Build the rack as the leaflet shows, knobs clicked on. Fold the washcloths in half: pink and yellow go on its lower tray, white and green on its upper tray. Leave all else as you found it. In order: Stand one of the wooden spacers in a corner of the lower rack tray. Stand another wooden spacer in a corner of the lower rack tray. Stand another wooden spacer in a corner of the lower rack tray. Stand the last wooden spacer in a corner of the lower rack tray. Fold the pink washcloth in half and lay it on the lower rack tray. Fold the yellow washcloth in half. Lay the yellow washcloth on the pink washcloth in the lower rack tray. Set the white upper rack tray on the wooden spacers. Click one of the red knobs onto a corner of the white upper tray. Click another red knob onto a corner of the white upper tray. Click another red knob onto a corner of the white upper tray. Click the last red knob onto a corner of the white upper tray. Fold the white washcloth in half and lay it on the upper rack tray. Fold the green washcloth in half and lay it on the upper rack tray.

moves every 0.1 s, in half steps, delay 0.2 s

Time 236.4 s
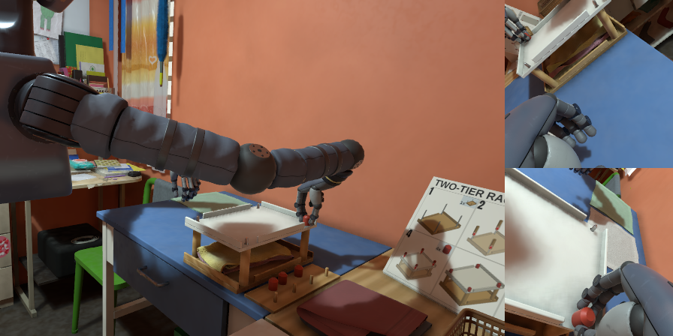C510 R540572487500600501447500585014t514532624i524562625m506559625r490543556l478542551e499527416 L441580554500600500429500571035t515478624i521428625m504428625r488427622l473426609e349527563

hold
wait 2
R500502500t501510497i499495498m500495498
R500506500t501517494i498492497m500492496
R500512500m500491496
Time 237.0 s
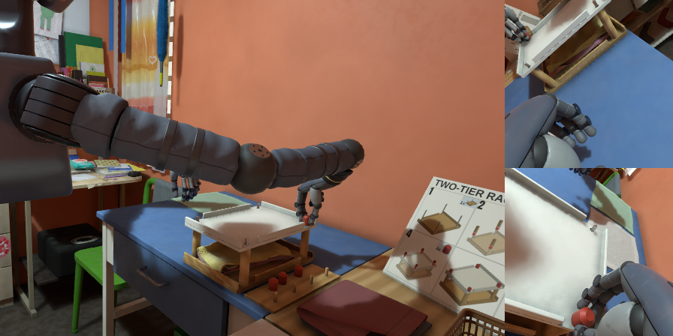C510 R540572487500600500447500585013t515532624i524562625m506559625r490543556l478542551e499527416 L441580554500600500429500571035t515478624i521428625m504428625r488427622l473426609e349527563

R500514500t502519493i498491497
R500516500t502522492i499490496m499490495
Rt502524491i498489496m499489495
R500518500t503525490i498488496m500488495
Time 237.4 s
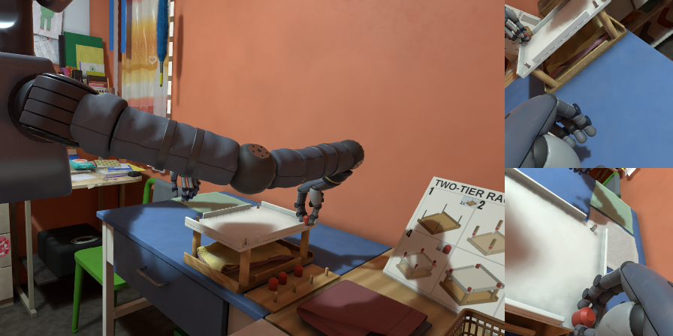C510 R540572487501600501447500585013t515533624i523561625m506559625r490543556l478542551e499527416 L441580554501600500429500571035t515478624i521428625m504428625r488427622l473426609e349527563

R500518500
R500520500m500489495
hold
hold
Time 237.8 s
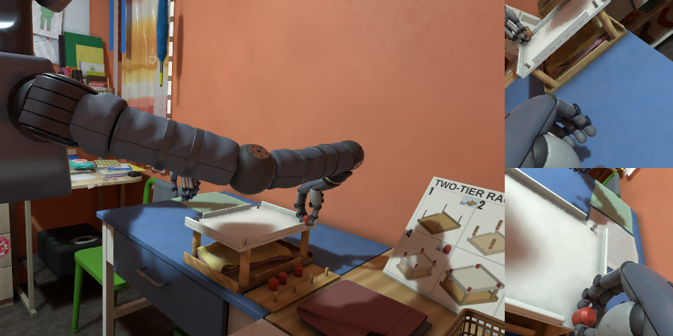C510 R541573487501600501447499585012t515533624i524561625m506559624r490543556l478542551e499528416 L441580553501600500429500571035t515478624i521428625m504428625r488427622l473426609e349527563

R500520500
hold
hold
R500520500
hold
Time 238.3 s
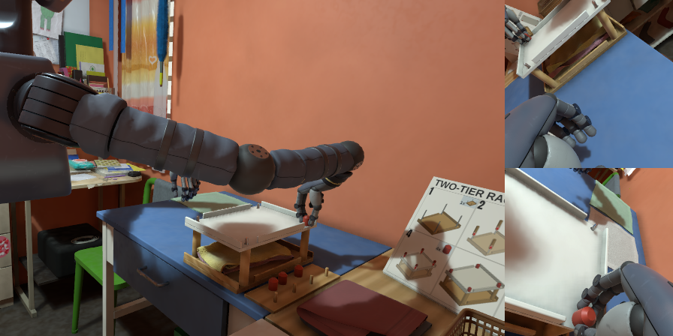C510 R540573487501600501447499585012t515533624i524561625m506558624r490543556l478542551e498528417 L441580553501600500429500571035t515478624i521428625m504428625r488427622l473426609e349527563

R500522500
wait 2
R500518500
R500514500
R500510500
R500506500
R500504500
R500502500
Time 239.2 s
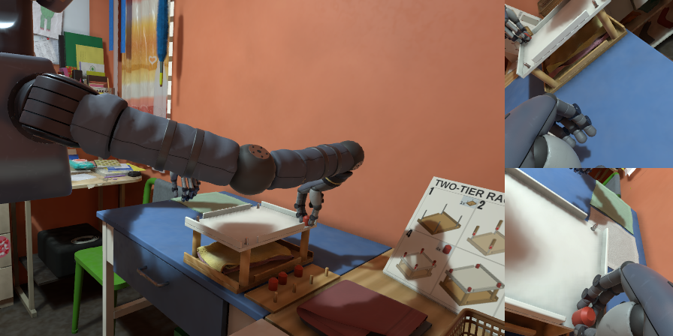C510 R541573487500600501447500585012t515533624i524561625m506559624r490543556l478542551e499528417 L441580554500600500429500571035t515478624i521428625m504428625r488427622l473426609e349527563

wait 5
R500500500
R500496500
R500494500t503522492i498489496m500491496r500500499l500500499
Rt502517494i498491496m500493497
R498494501t502520493i498489496m500492497
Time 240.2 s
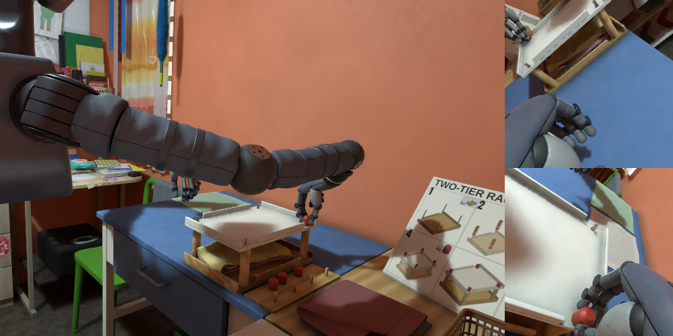C510 R541573487500600500447500585012t515533624i524561625m506559625r490543556l478542551e499528416 L442580554500600500429500570035t515478624i521428625m504428625r488427622l473426609e349527563

Rt502522492i497488496m500490496
Rt503525490i497487495m500489495
hold
hold
R498498499
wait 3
Rt502516495i499492497m500493497
Rt500503500i500499500m500499500
Rt500499500i500501500m500501500
Rt500498500i499503500m500503500
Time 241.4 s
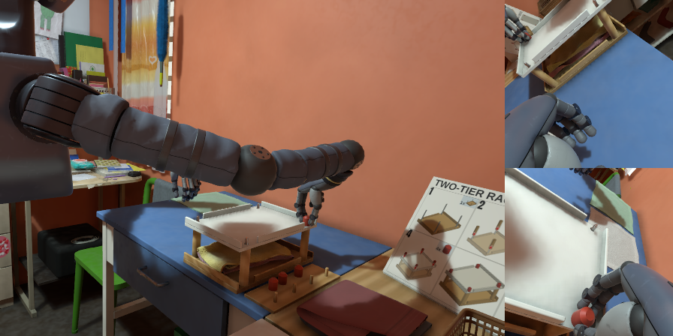C510 R541573487500600501447500585012t515533624i524561625m506559625r490543556l478542550e499528416 L442580554500600500429500571035t515478624i521428625m504428625r488427622l473426609e349527563

R500500500t500497500i500504500m500504500
R500500500t500494500i500507500m500508500r500499501l500499501
Rt500494500m500508500r500499502l501497503
Ri500502501m500505500r500498506l500499504
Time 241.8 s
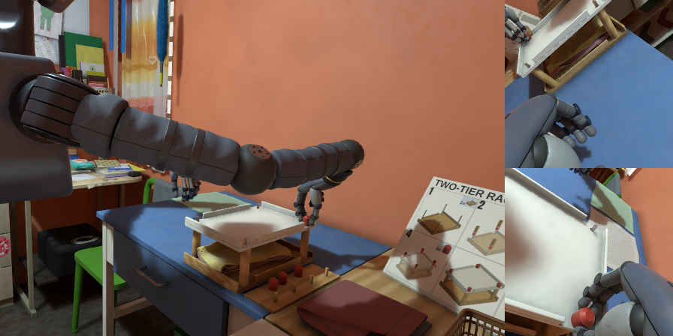C510 R540572487500600500447500585020t515529624i524565625m506563625r490543556l478542550e499528416 L441580554500600500429500571035t515478624i521428625m504428625r488427622l473426609e349527563

Rr500499504l501498504
Ri500499500r500497504l501499505
Rr500499505
Rl500501503
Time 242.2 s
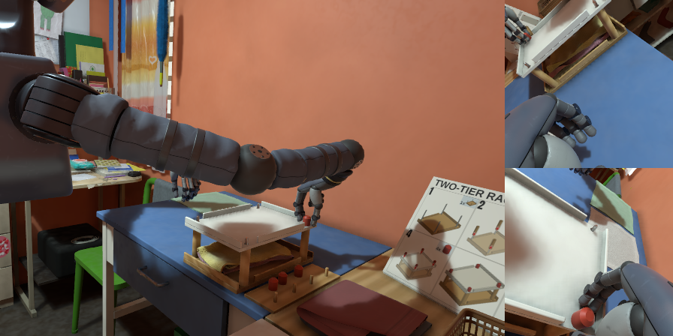C510 R540572487500600500447500585030t515524624i524569626m506569625r490541561l478539555e499528416 L441580554500600500429500571035t515478624i521428625m504428625r488427622l473426609e349527563

Ri500501500r500501503l500500502
hold
Rr500500501
R500494500
R500484500
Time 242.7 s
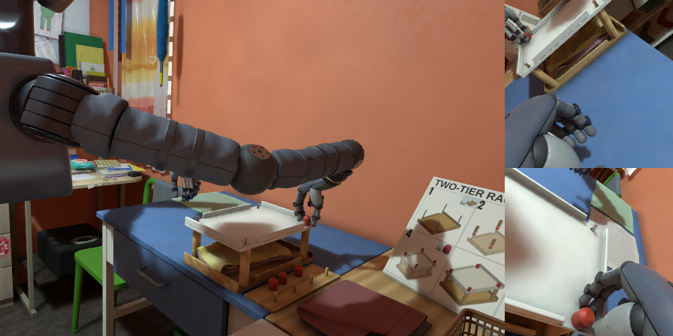C510 R540572487500600500447500585030t515524624i524569625m506569625r490540566l478539559e499528416 L441580554500600500429500571035t515478624i521428625m504428625r488427622l473426609e349527563

R499472498500504500500
R497462490500512500500
R497462480500522500500
R495478474500530500500
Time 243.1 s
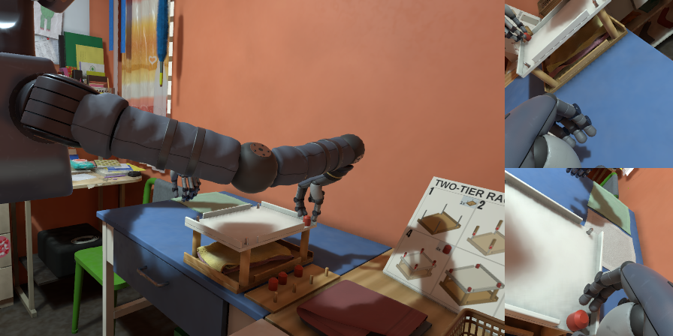C510 R540568487500600500449500586030t515524624i524569625m506569625r490540566l478539559e499527415 L442580554500600500429500571035t515478624i521428625m504428625r488427622l473426609e349527563

R493494473501536502500m500501500
R493500473501536502500
R493500475500536500500t500499500i500501500
R493500475500536500500
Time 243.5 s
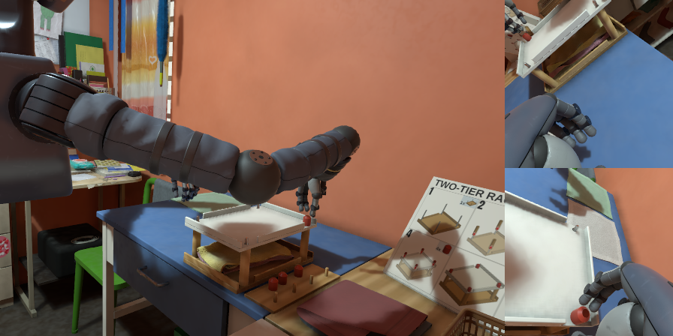C510 R539564482500600500471500596031t515524624i524569625m506570625r490540566l478539559e500528402 L442580554500600500429500571035t515478624i521428625m504428625r488427622l473426609e349527563

R493500473500536500500
R493500473500536500500
R493500473500536500500e492488446
R493500475501536502500
